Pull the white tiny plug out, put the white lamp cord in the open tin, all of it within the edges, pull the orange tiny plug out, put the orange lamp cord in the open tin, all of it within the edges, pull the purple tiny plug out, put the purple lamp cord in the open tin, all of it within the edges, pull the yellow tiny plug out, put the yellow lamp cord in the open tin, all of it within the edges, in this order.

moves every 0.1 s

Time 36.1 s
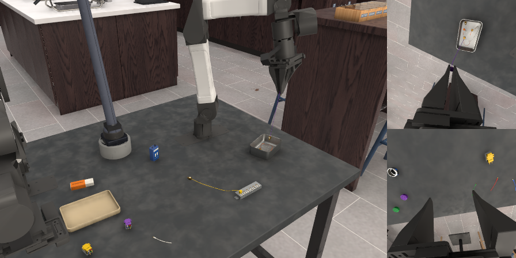C529 R426616345500600502585499552075 L567593473524596488432526568007

hold
hold
hold
hold
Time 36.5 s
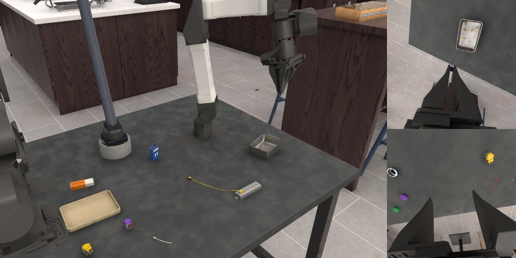C529 R426616345500600502585499552075 L567593473524596488432526568007

hold
hold
hold
hold
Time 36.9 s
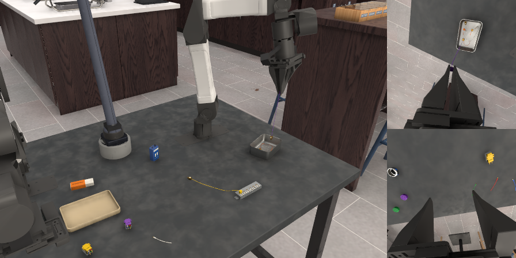C529 R426616345500600502585499552075 L567593473524596488432526568007

hold
hold
hold
hold
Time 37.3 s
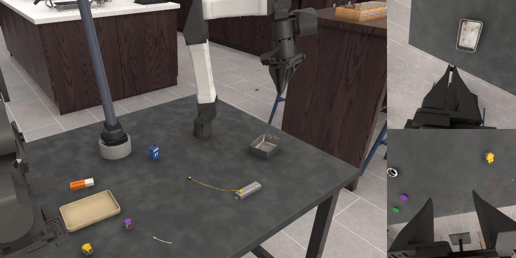C529 R426616345500600502585499552075 L567593473524596488432526568007

hold
hold
L501517504503500508500
L498535508506500516500
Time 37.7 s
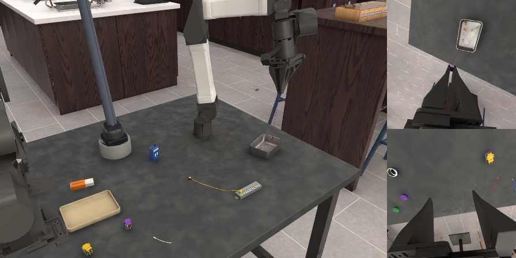C529 R426616345500600502585499552075 L567594473523597488432525569007

L496544504508501519500
L493541496507501517500
L489532487
L484527479502500504500
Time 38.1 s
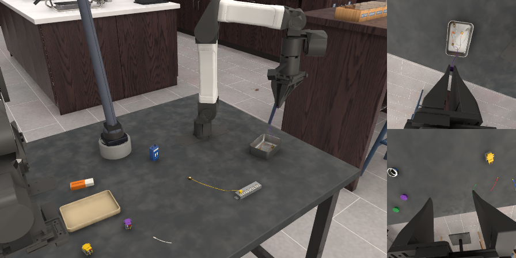C529 R426616346500600502585499552075 L565606472506600495429507570007

L481529476501500501500
L481533478
L483535487
L487536497
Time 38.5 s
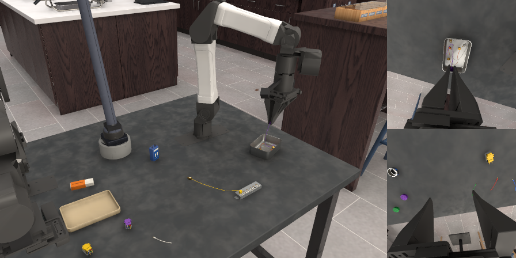C529 R426616345500600502585499552075 L559617465504600496429506570007

L491537508500500499500
L495539516
L498541521500500501500
L501542523500499502500
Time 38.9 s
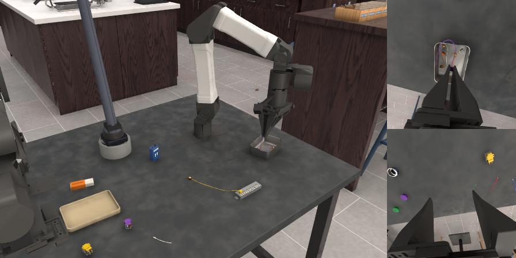C529 R426616345500600502585499552075 L557630469504600496429506570007

L503538519
L503533514
L501522509500500502500
hold
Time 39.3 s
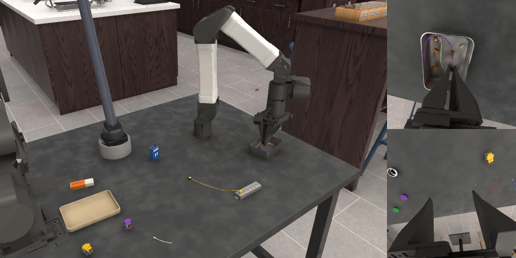C529 R426616346500600502585499552075 L559640474503600496429505570007

hold
hold
hold
hold
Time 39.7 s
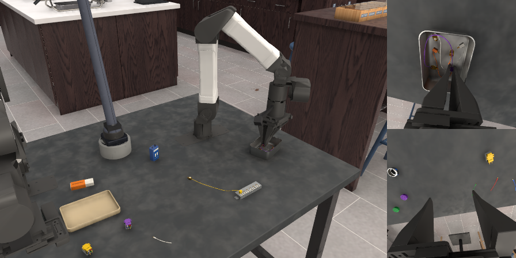C529 R426616346500600502585499552075 L559641475503600496429505570007

hold
hold
hold
hold
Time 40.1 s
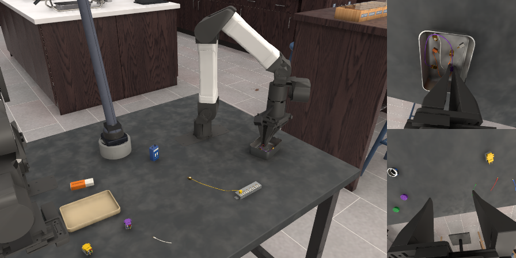C529 R426616346500600502585499552075 L559641475503600496429505570007

hold
hold
hold
hold
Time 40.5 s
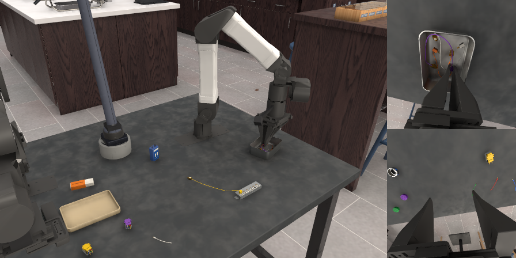C529 R426616346500600502585499552075 L559641475503600496429505570007

hold
hold
hold
hold
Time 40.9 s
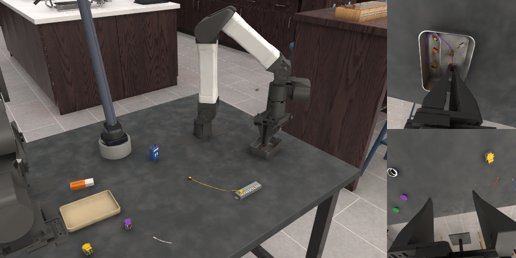C529 R426616346500600502585499552075 L559641475503600496429505570007

hold
hold
hold
hold
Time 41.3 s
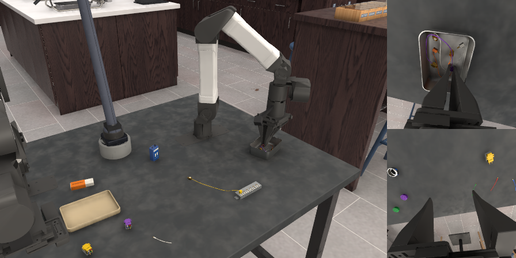C529 R426616346500600502585499552075 L559641475503600496429505570007

hold
hold
hold
hold
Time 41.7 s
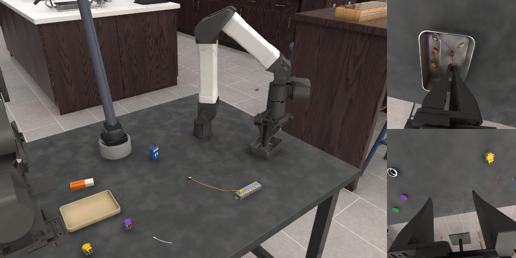C529 R426616346500600502585499552075 L559641475503600496429505570007

hold
hold
hold
hold
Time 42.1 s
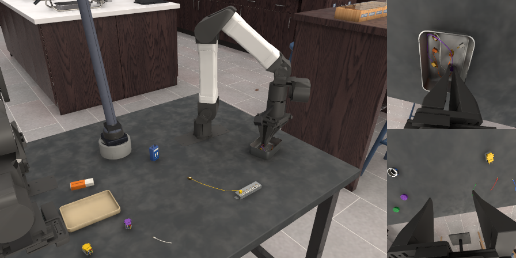C529 R426616346500600502585499552075 L559641475503600496429505570007

hold
hold
L498504500499501501510
L498504500499501501507
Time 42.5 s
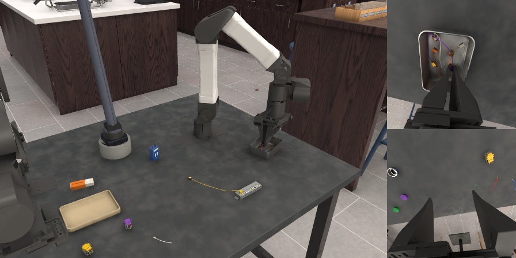C529 R426616345500600502585499552075 L559641475503600496429505570015

hold
hold
L498501500
L500485498499500500500
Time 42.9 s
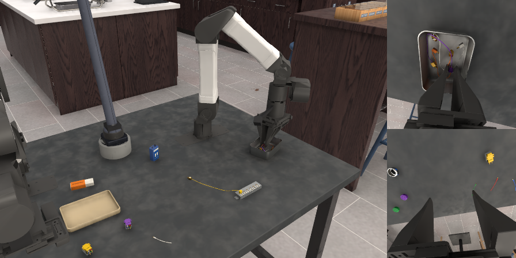C529 R426616345500600502585499552075 L559641475503600496429505570014

L502467494499501499500
L501460488500512498500
L497464480501525497500
L487474468501535498500
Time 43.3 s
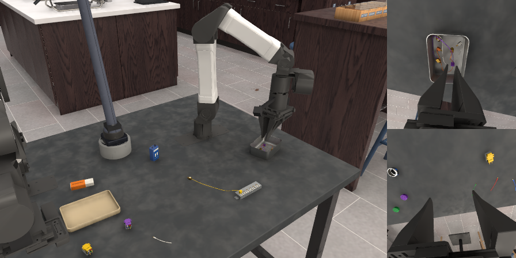C529 R426616345500600502585499552075 L558632471502600496437504578014

L481480458501538498500
L479486451501539498500
L478491447502540498500
L478496446502540498500
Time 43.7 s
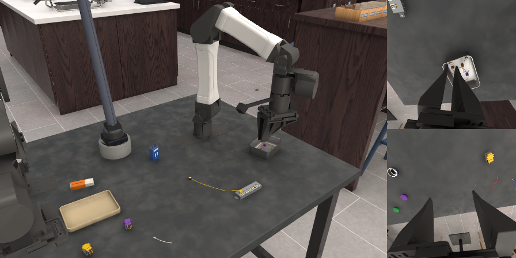C529 R426616345500600502585499552075 L551627456503600496478505597014

L477499445501539497500
L477502446501539497500
L476504446502540498500
L476505448502540498500
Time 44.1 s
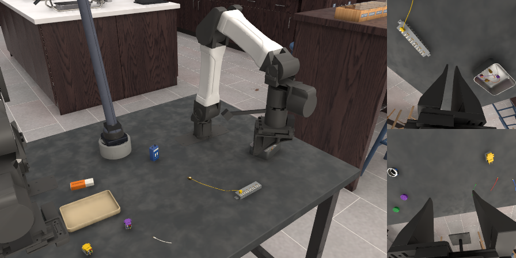C529 R426616346500600502585499552075 L543627437503600495523504597014

L474507450503540499500
L474510450502540498500
L476514450502539498500
L481519459501535498500
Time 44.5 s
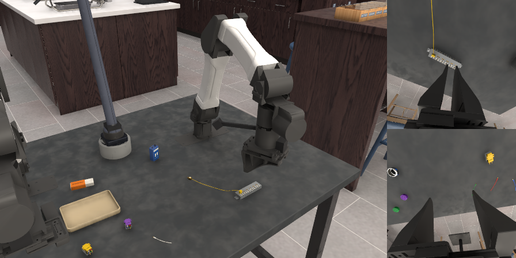C529 R426616346500600502585499552075 L535630420503600495564502577014

L486523469501529498500
L490524484502520499500
L494522495503511499500
L497515499
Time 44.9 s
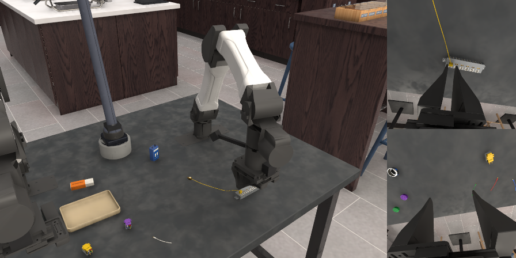C529 R426616346500600502585499552075 L531637413503600496582500558014

hold
hold
L499506503502501500500
hold
L499509503
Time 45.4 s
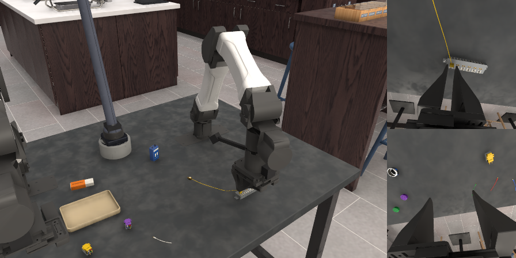C529 R426616345500600502585499552075 L530638412503600496582500557014

L499512503
L500513503
L500511502
L500509502
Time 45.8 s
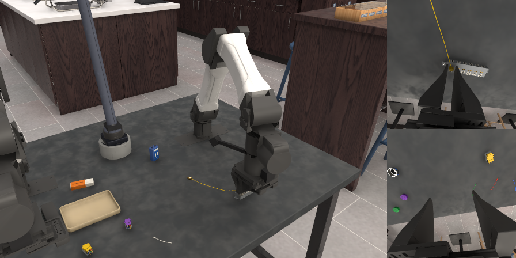C529 R426616345500600502585499552075 L530640413503600496582500557014

hold
hold
L500505502502501499486
hold
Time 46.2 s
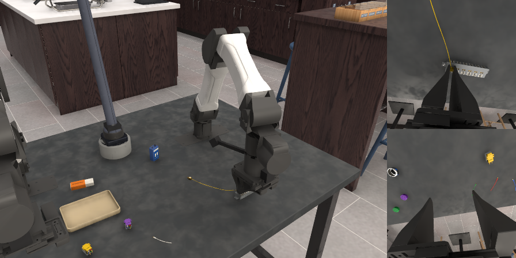C529 R426616345500600502585499552075 L530641413503600496582499557007

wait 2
L500504501
L501496499500501499500
L502487497498501499500
L502480497
L502476497497501498500
L502477497
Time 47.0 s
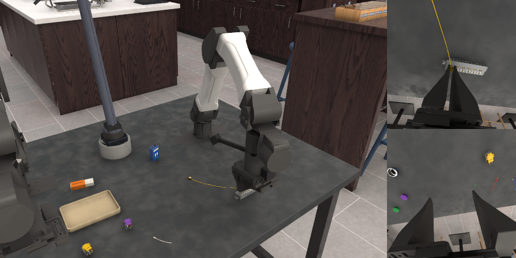C529 R426616346500600502585499552075 L531638413503600497582499557007

L502481498
L501488498
hold
L501492499499500499500
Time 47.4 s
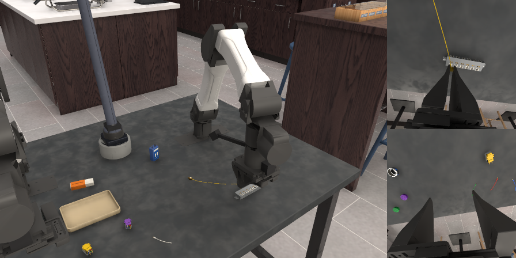C529 R426616345500600502585499552075 L531635413504600495582500557007

L496479501498497499500
L489464504498492500500
L481451509497487500500
L473447514497483500500
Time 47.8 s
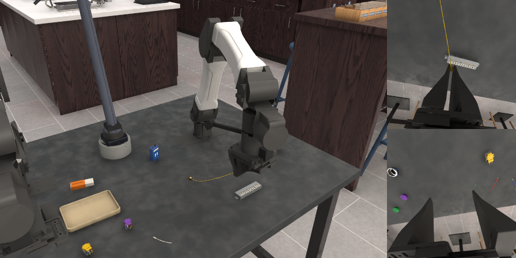C529 R426616345500600502585499552075 L526625415504600495576501565007

L463452521498481500500
L456461527500480500500
L452469530500480501500
L452475532501480501500
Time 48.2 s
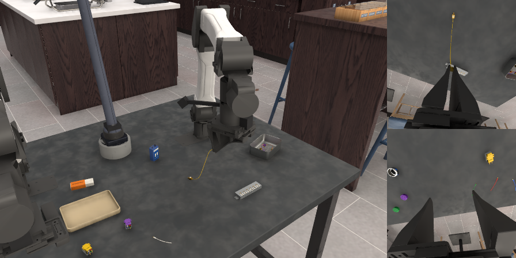C529 R426616345500600502585499552075 L511612423503600494559503581007

L457476529499480501500
L463473525497480502500
L479468520491479503500
L495463517486479504500
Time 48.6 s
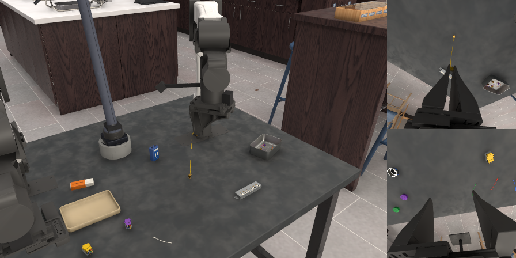C529 R426616345500600502585499552075 L501602430503599489537510592007

L507464517484480505500
L515469518485480505500
L520480521490480504500
L524491524494480503500
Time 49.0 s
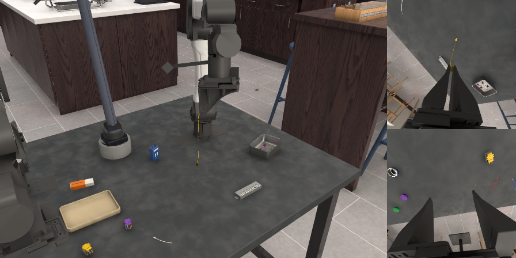C529 R426616346500600502585499552075 L506593435503596473515527595007

L530498528497480503500
L535501533498480502500
L540501537497480500500
L543501540497480499500
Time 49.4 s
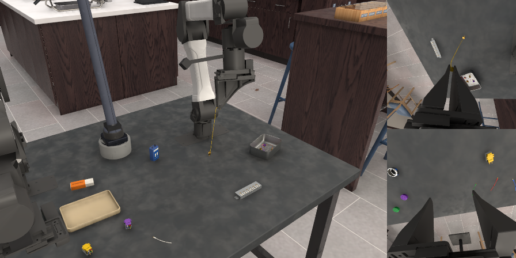C529 R426616345500600502585499552075 L520592446510595470492531595007

L545501541498480498500
L546501541499480497500
L550502540501479497500
L553501538502479497500
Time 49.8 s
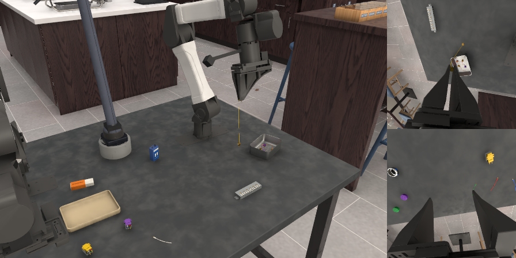C529 R426616345500600502585499552075 L537592459521594474471532590007

L552501537503479499500
L548499536503479500500
L542497532502479501500
L537497528500479501500
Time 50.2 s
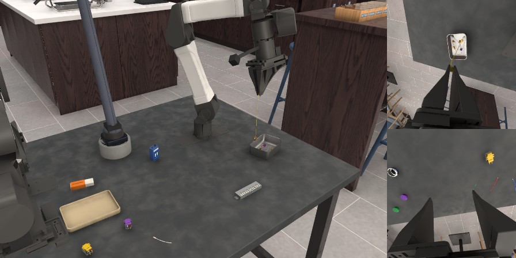C529 R426616345500600502585499552075 L552593471526595483449528581007

L532498524500481501500
L527498521499483501500
L522498516499487501500
L517497512499490501500
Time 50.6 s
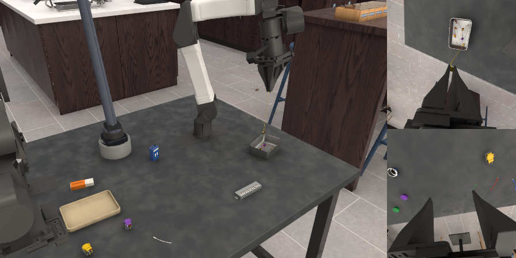C529 R426616345500600502585499552075 L560593478526596488434527571007

L511497507
L507497503
hold
hold
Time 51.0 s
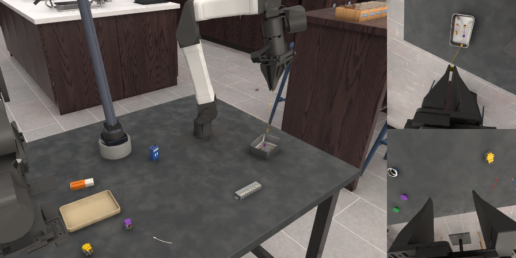C529 R426616345500600502585499552075 L562593479526596489432527569007

hold
hold
hold
hold
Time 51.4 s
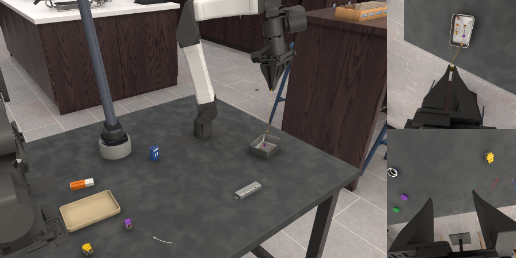C529 R426616345500600502585499552075 L562593479526596489432527569007

hold
hold
hold
hold
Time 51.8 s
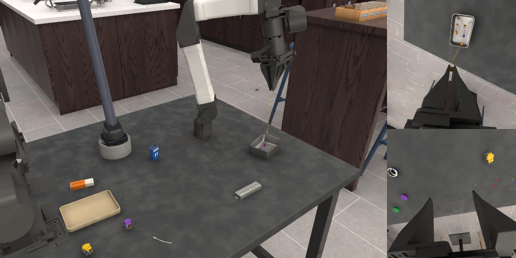C529 R426616345500600502585499552075 L562593479526596489432527569007

L498517499503500509500
L495535498505501518500
L494544496507501522500
L493541492506501518500
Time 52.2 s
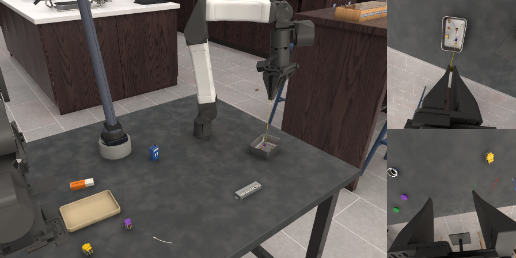C529 R426616345500600502585499552075 L561603478510599494430511570007

L489531485
L485527479
L484529476501500501500
L487533477
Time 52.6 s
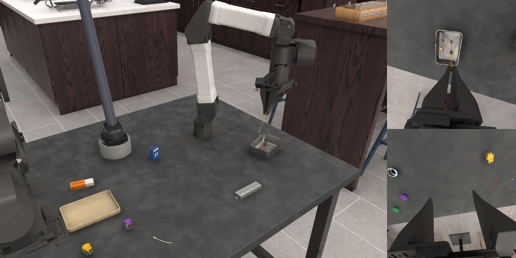C529 R426616345500600502585499552075 L557612471504600496430505571007

L495536482500499500500
L503539487501499502500
L511541494
L515543501500500502500
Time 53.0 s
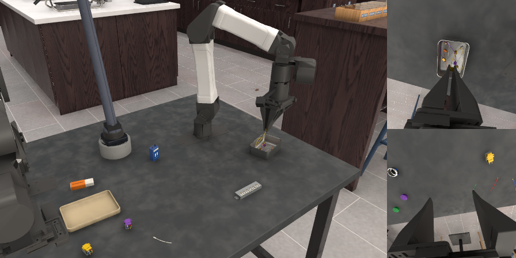C529 R426616345500600502585499552075 L559625467503600496429505570007

L515542507
L515540513
L511536513
L507531511
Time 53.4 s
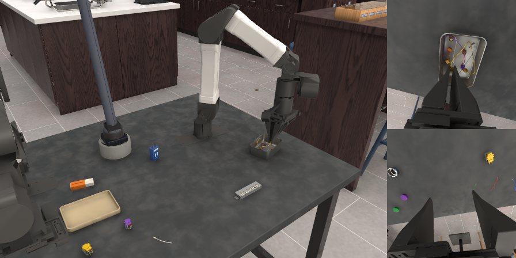C529 R426616346500600502585499552075 L564637471503600496429505570007

L502522507
hold
hold
hold
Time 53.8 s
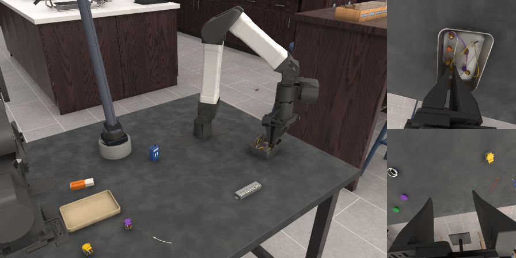C529 R426616345500600502585499552075 L564640472503600496429505570007

hold
L498504501500500502510
L498504501500500502507
hold
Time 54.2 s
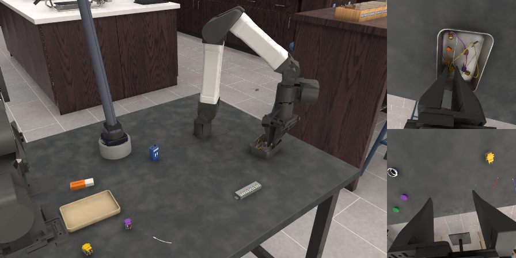C529 R426616345500600502585499552075 L564641472502600496429504570014

hold
L499500500499500500500
L499488498499500499500
L499473496499500498500
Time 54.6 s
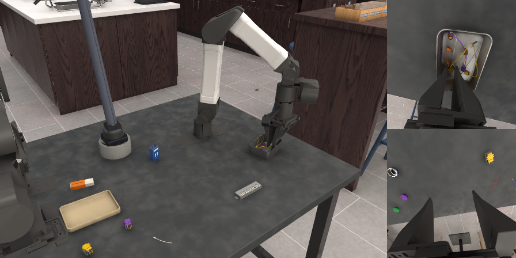C529 R426616345500600502585499552075 L563640472502600496429504570014

L498458499499500497500
L497449502499500496540
L490448506499500497540
L483452509499500498540
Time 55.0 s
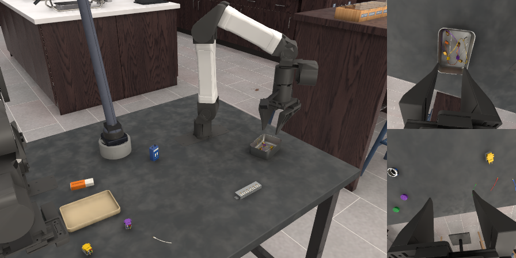C529 R426616345500600502585499552075 L561624473504600496429506570057

L480461511499500499529
L481470509
L488482505
L494489502
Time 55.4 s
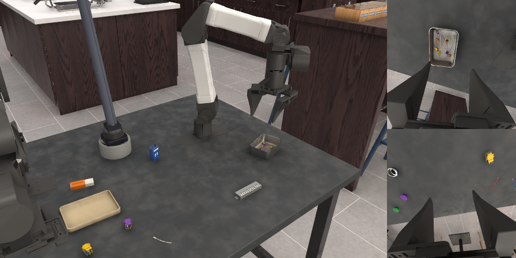C529 R426616345500600502585499552075 L555616476504600496429506570075

hold
hold
hold
hold
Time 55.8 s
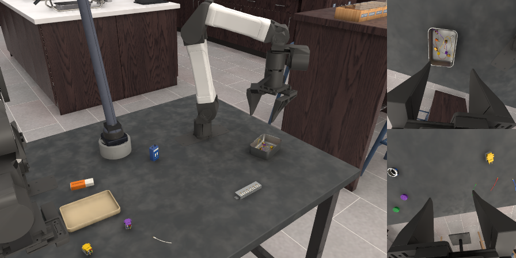C529 R426616345500600502585499552075 L555616476504600496429506570075

hold
hold
hold
hold
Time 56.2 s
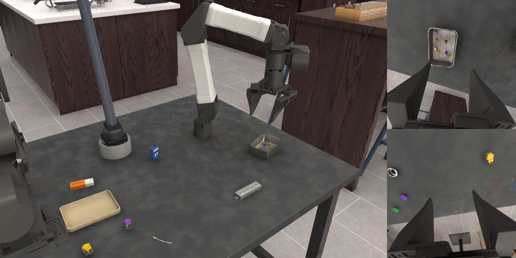C529 R426616345500600502585499552075 L555616476504600496429506570075

hold
hold
hold
hold
